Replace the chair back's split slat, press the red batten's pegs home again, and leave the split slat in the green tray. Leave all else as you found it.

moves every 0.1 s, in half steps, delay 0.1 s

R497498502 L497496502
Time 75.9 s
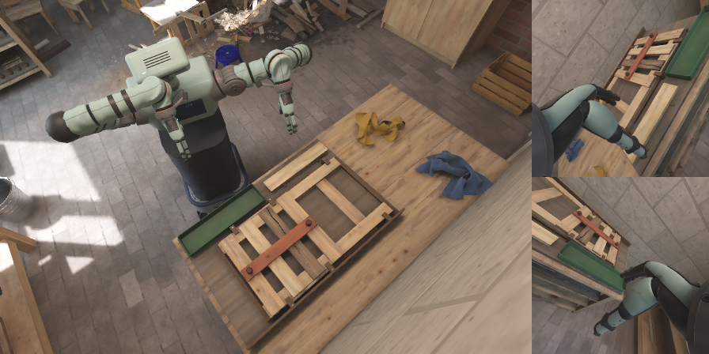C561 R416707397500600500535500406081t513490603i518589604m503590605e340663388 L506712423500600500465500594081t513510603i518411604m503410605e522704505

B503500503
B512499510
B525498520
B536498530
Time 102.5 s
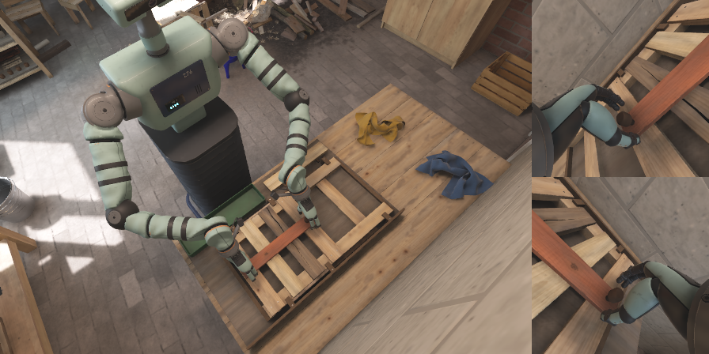C561 R469751302500600500562500422054t513506604i520572605m505573605e381699332 L521751344500600500438500579054t513494604i520428605m506428605e515699437

R499504503 L500504500
R499506503 L499506503
R499506503 L499506503
R499504503 L499506503
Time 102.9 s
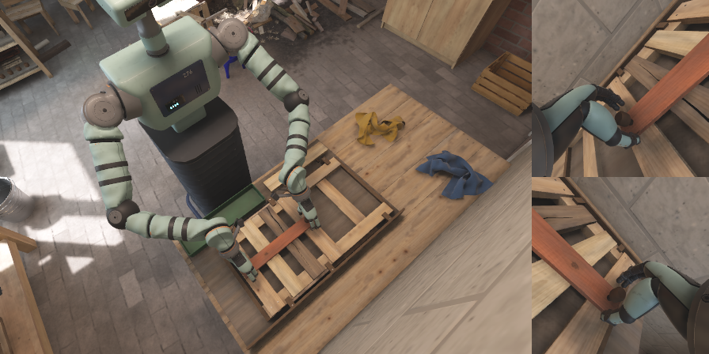C561 R469753302500600500562500422054t513506604i520572605m505573605e381700333 L521752344500600500438500579054t513494604i520428605m506428605e514699436

R498508501e504496499 L499508503
R498512501t500505500i500497500m500497500 L498512501t500496500i500503500m500503500
R499510503t500507500i500495500m500495500 L497512502t500494500i500506500m500505500
R498510504i501495500 L498510504t500494500
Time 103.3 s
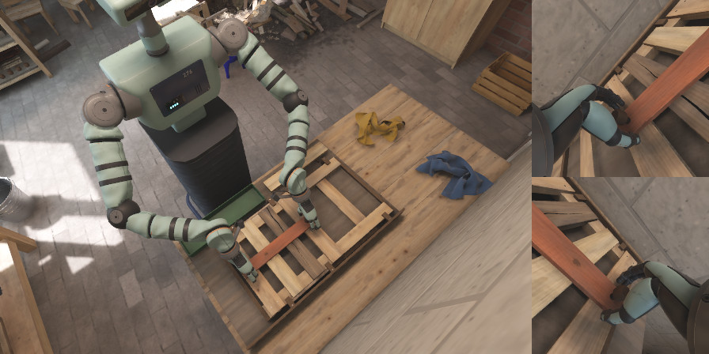C561 R469756302500600500562500422050t513508604i519571605m505571605e381700333 L521755344500600500438500578051t513493604i520429605m506429605e513700436

Rt500505500i501495500m500495500 L499504503t500495500i500505500m500505500
Rt500504500i500495500m500495500 Lt500496500i500505500m500505500
Rt500499500i500498500 Lt500501500i499500500m500505500
Rt500502500m500499500 Lt500498500i500501500m500501500
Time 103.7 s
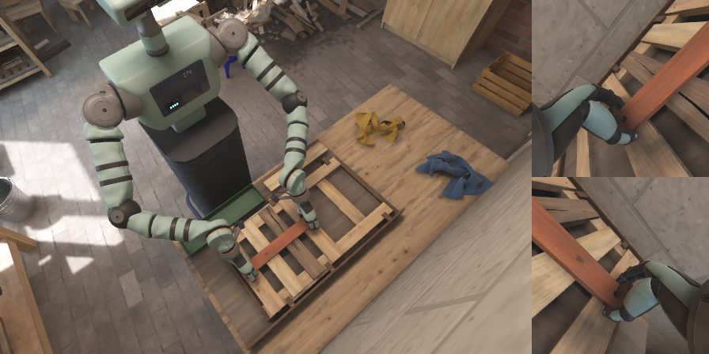C561 R469757302500600500562500422041t513512604i520566605m505566605e381700333 L521757344500600500438500578042t513489604i520435605m506434605e513701436

Rt500509500i499497500m500498500 Lt500492500i500503500m500501500
Rt501515498i499495499m500496499 Lt501486498i500506499m500504499
Ri499494499m500495499 Lt501485498i499506499m500505498
Rt501514497i500492499m500493498 Lt501485498i499508499m499507498
Lm499508498
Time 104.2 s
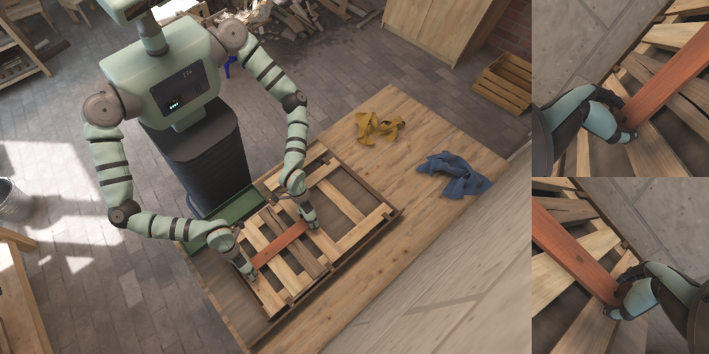C561 R469757302500600500562500422039t513514604i520566605m505566605e381700333 L521757344500600500438500579039t513487605i520435605m505435605e513701436

Rm500493499 Lt501486498
R499492503 L499490503
R498480504 L498480504
R498470504 L498472504
R498468504 L498468504
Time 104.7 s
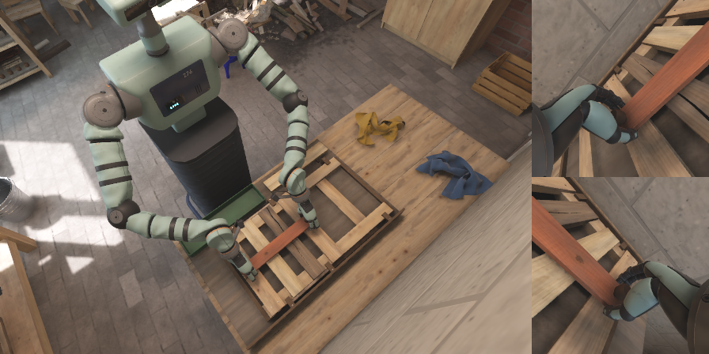C561 R469754303500600500562500422039t513514604i520566605m505566605e381699332 L521753344500600500438500579039t513487605i520435605m505435605e514700437

R501464504 L499462506
R504456509 L503456508
R517460522 L517464522
R537476540498500501500 L537484540498500501500e530490538
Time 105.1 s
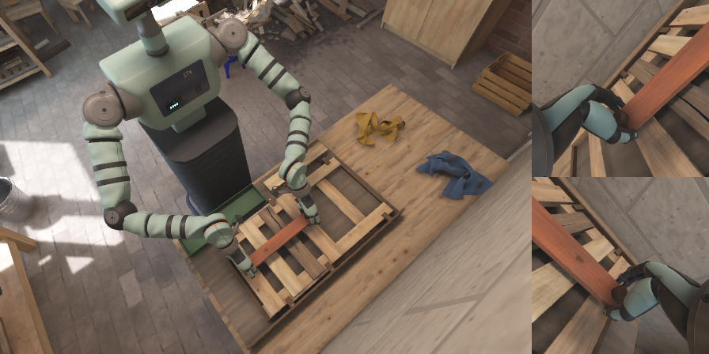C561 R471746305500600500562500422039t513514604i520566605m505566605e381697331 L522746346500600500438500579039t513487605i520435605m505435605e517698439

R549490556498500504500 L549498556e533492553
R554494563 L554500560498500504500
R556492561498500501500 L554500560
R552494559497500502500 L552500559498500501500
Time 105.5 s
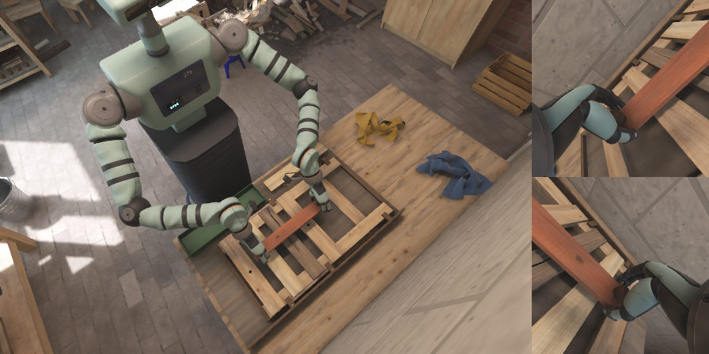C561 R482745317498600499562500422039t513514604i520566605m505566605e393699335 L534746358498600498438500579039t513487605i520435605m505435605e524696452

R551494558e561498527 L551500558498500501500
R551494558498500501500e559494528 L551502558499500503500
R552494559498500501500 L551500558499500503500
R552494559499500503500 L552500559498500501500
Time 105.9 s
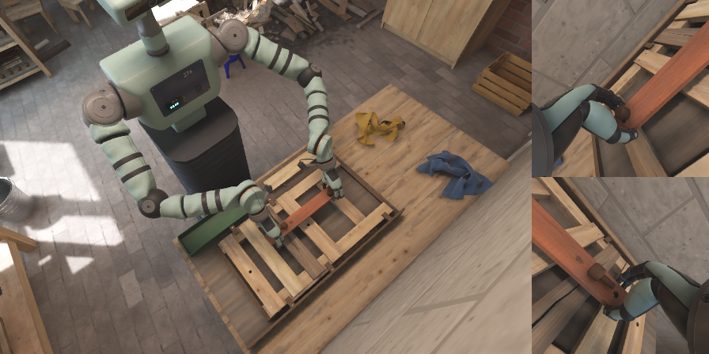C561 R494744330496600497562500422039t513514604i520566605m505566605e406699342 L546747371496600497438500579039t513487605i520435605m505435605e528694465

R552492559 L552500559497500502500
R550494560498498501500 L551500558
R549494559497500502500 L551500558499500503500
R549492556 L549500556
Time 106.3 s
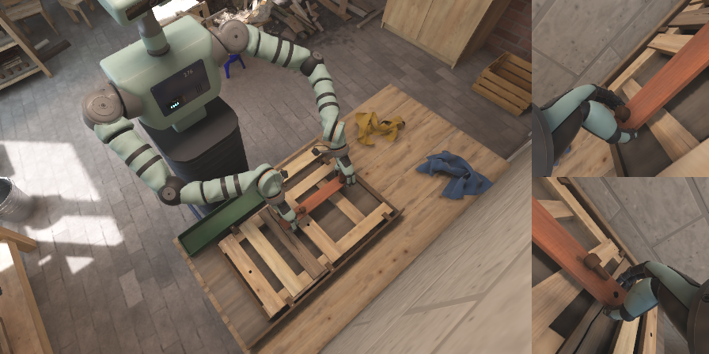C561 R506743343494600496562501422039t513514604i520566605m505566605e420697352 L558748384494600496438500579039t513487605i520435605m505435605e530690476

R543500550498500501500 L542504549498500501500
R531510539e541476535 L532512537
R518516524e529476522 L520520523
R508522509e519482514 L507526510
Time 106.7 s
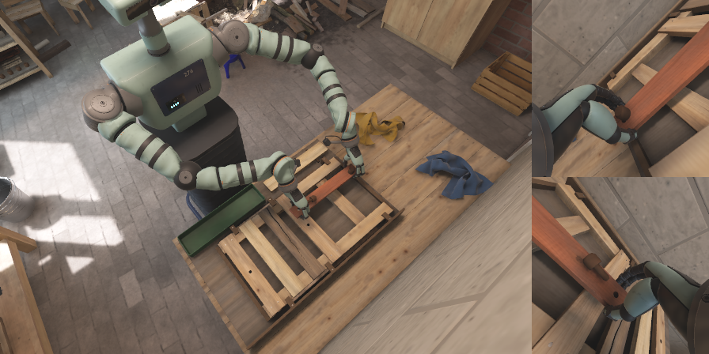C561 R515746352493600495562500421039t513514604i520566605m505566605e429693361 L566751393493600495438500579039t513487605i520435605m505435605e530689481

R502520503e511488509 L501520504
L498508501
Lt500486498m501506499
hold
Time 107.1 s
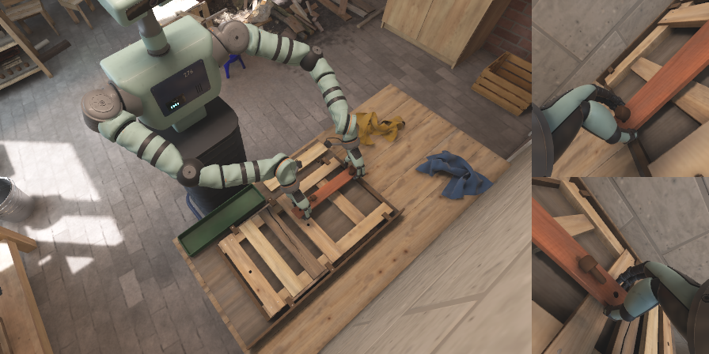C561 R515749352493600495562500421039t513514604i520566605m505566605e430691361 L567755393493600495438500579039t513487605i520435605m505435605e529690480

hold
hold
hold
R494496499 L493496497
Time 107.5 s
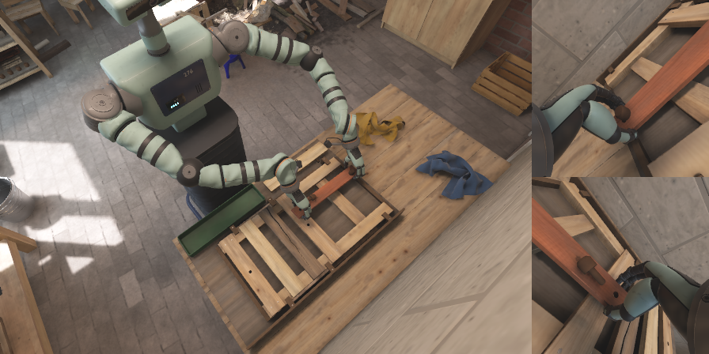C561 R515749352493600495562500421039t513514604i520566605m505566605e430691361 L567755393493600495438500579039t513487605i520435605m506435605e529690480

hold
hold
R497496502
hold
